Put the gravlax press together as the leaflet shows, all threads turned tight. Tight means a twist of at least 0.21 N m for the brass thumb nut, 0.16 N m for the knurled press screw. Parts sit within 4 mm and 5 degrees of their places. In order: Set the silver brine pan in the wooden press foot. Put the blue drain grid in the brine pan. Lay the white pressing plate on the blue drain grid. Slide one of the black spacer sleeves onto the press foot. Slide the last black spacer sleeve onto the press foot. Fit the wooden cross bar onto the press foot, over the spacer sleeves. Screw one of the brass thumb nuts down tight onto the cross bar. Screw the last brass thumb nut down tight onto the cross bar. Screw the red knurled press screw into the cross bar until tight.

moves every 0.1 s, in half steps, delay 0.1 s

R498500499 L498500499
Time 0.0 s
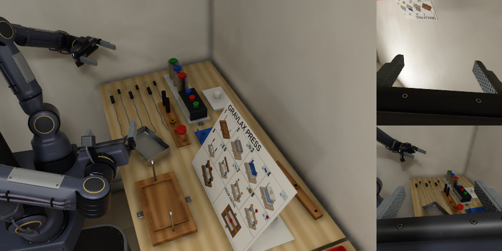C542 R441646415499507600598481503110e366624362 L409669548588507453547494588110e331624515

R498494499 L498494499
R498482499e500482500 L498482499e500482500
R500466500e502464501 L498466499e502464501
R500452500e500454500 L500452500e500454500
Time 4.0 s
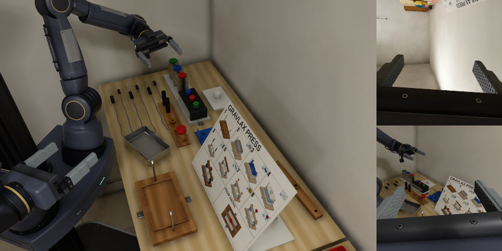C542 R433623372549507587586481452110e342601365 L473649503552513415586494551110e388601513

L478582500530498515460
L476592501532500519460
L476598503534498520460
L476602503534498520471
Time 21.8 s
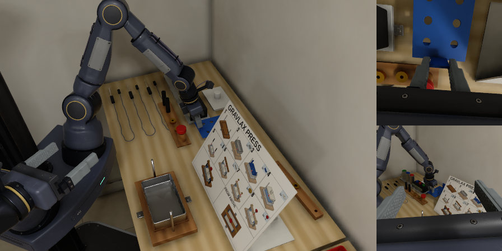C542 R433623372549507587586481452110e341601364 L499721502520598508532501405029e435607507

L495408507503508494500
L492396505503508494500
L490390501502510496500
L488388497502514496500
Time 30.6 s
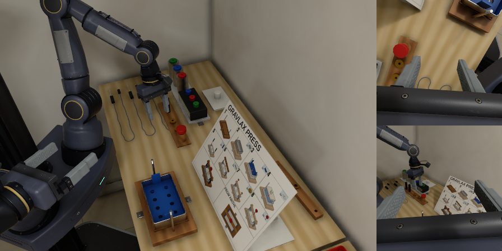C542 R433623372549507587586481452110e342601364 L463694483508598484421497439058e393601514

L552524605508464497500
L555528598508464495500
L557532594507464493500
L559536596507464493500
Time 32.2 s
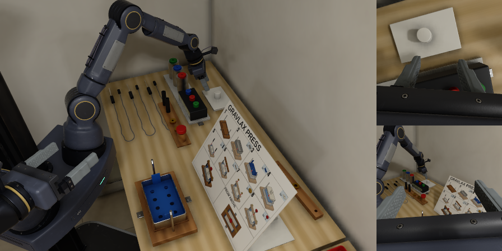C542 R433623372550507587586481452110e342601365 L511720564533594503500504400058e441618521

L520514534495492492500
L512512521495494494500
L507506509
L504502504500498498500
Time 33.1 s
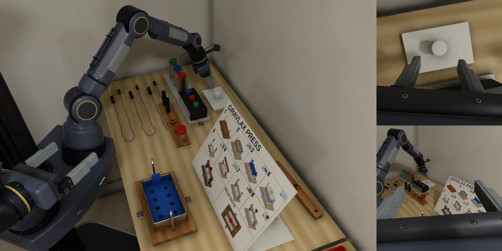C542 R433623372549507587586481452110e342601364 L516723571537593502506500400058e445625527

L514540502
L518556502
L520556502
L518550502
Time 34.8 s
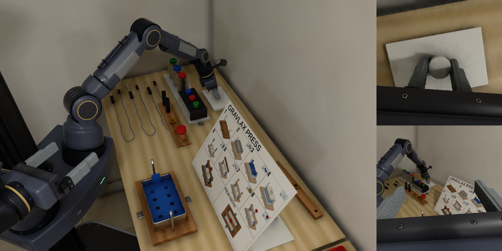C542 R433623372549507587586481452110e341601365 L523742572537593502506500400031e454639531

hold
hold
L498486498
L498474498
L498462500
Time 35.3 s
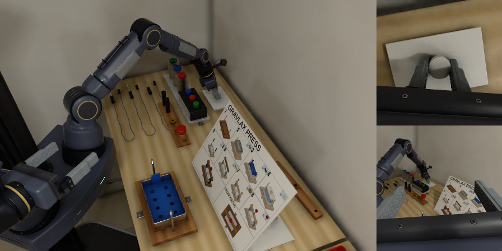C542 R433623372549507587586481452110e341601365 L523742572537593502506500400031e454639531

L498454500
L496454500
L496462500
L498476500
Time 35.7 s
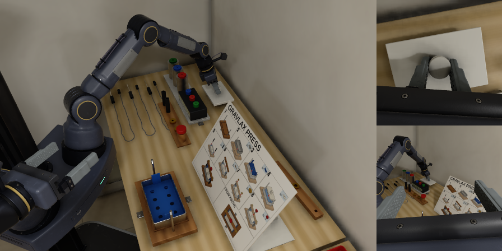C542 R433623372549507587586481452110e341601365 L523733572537593502506500400031e452634530

hold
hold
L498496498
hold
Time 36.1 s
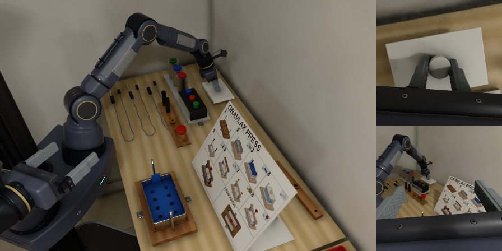C542 R433623372549507587586481452110e342601365 L523731572537593502506500400031e451633529

hold
L498496498
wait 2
L497476492500500498500
L496454484
L496432468500498498500
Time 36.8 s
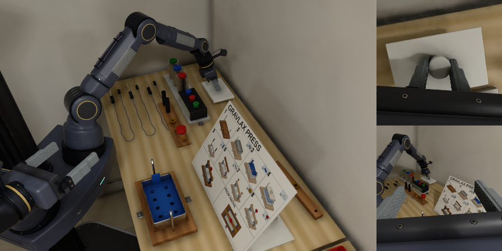C542 R434623372549507587586481452110e341601365 L523728571538593502506500400031e451632529

L493424455498498500500
L491416441498498500500
L490414433
L490414425
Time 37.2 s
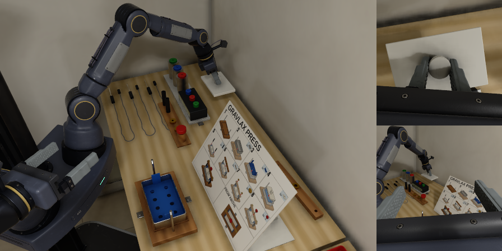C542 R433623372549507587586481452110e341601365 L523712561538592502507499400031e445621522

L487416419
L485418417
L483422415
L480428414498498500500
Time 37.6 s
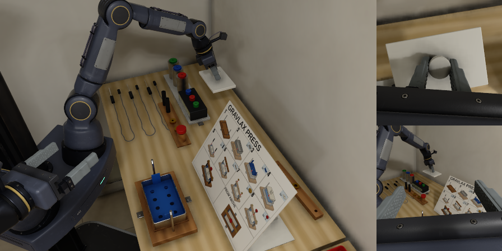C542 R433623372549507587586481452110e341601365 L520695544538592502508499400031e435610513

L480432412
L478434410
L476436408
L473442406500502500500
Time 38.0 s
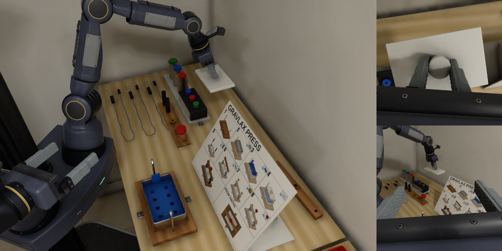C542 R433623372549507587586481452110e342601365 L516681525538593501508498400031e423603509

L472448407
L469452403
L465458401
L462464398500502500500
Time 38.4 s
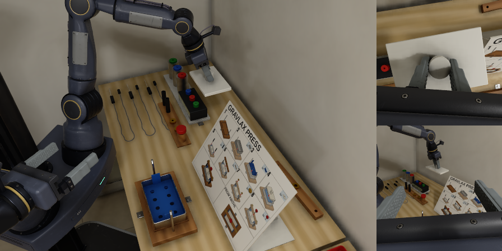C542 R433623372549507587586481452110e342601364 L510671504538592501508498400031e412600509

L461470400
L458478396
L456486398
L452496397500502500500
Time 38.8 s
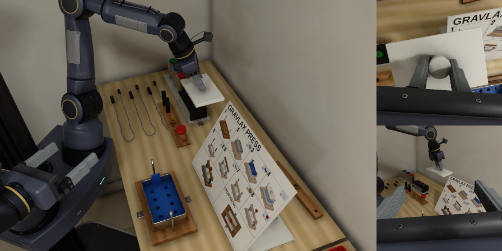C542 R433623372549507587586481452110e342601364 L502666482538592501507499400031e408600511

L451506401
L449516401500502502500
L449524403
L449536407
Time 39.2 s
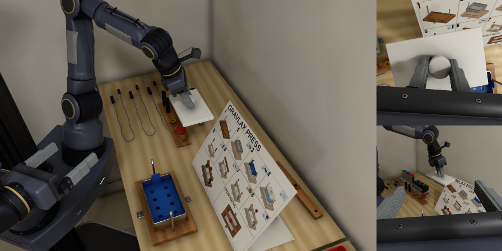C542 R433623372549507587586481452110e342601364 L492668461537593502506499400031e410600510

L450544413500502500500
L449554417
L449562423500500502500
L452570429
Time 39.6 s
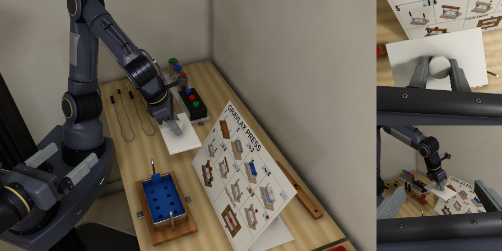C542 R433623372550507587586481452110e342601365 L483677444537593502505500400031e416599503

L454574435500500500500
L458578444
L460584450
L467580459
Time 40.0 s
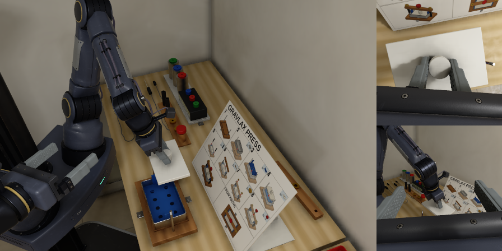C542 R433623372550507587586481452110e341601364 L474693430537593502505500400031e424600491

L472578469498498500500
L481566478
L487554487
L491540495
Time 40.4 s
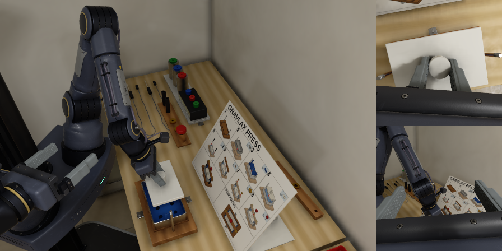C542 R433623372550507587586481452110e341601365 L468711422537593502506500400031e431602477

L494528499
L496516500
L498508502500498500500
hold
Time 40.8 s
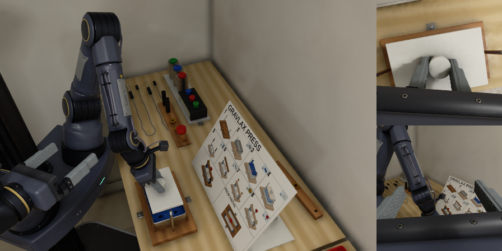C542 R433623372550507587586481452110e341601365 L467717421537593502506499400031e433604471

Le495498494
hold
hold
hold
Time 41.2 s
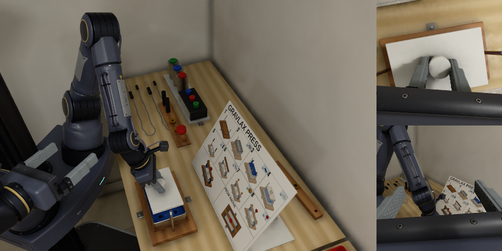C542 R433623372550507587586481452110e341601365 L467718421537593502507499400031e432604470

hold
hold
L501498506
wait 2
L498498502
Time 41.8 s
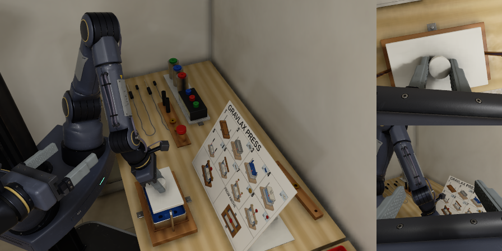C542 R433623372549507587586481452110e341601365 L467718422537593502507499400031e432604470

hold
L498502500
L498512500
L496522500
L496528500
L498530502
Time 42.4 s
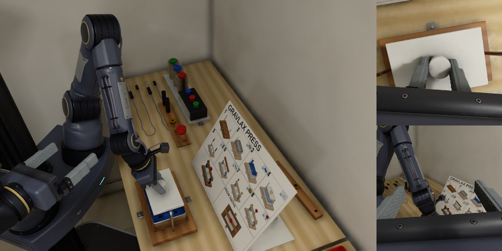C542 R433623372550507587586481452110e341601365 L467720421537593502507500400031e433605467

L498532502
L498532502
L498530502
L498528502
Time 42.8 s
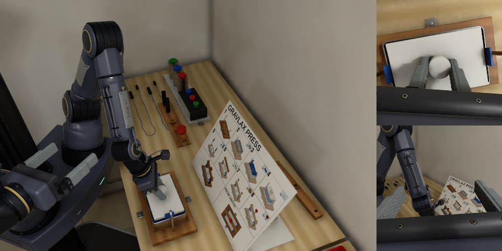C542 R433623372550507587586481452110e341601365 L467728421537593502507500400031e435607461

L498522502
L498512502
L498506502
L498502502
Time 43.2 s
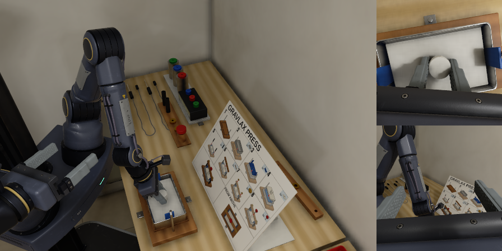C542 R433623372550507587586481452110e341601365 L467733421537593502507500400031e436610457

hold
hold
L498500502500500500517
hold
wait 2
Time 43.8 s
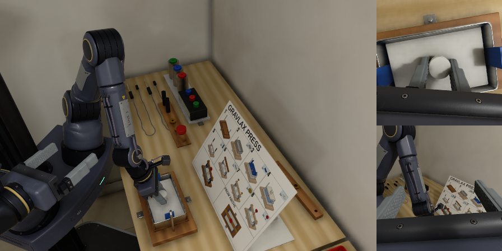C542 R433623372549507587586481452110e341601365 L467733421537593502507499400031e436610456

hold
hold
L496492502
L490474501
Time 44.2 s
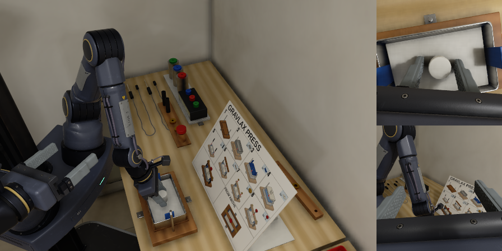C542 R433623372549507587586481452110e341601365 L467733421537593502507499400048e436610456

L484454504500502500500
L483438514
L491432531500502500494
L509440561502502500500
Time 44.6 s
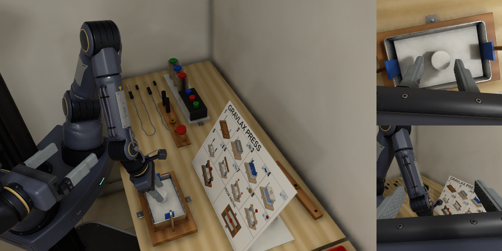C542 R433623372549507587586481452110e341601365 L465727422537593502506499400048e433605464

L523452584
L525464598
L521472602502500498500
L518476605
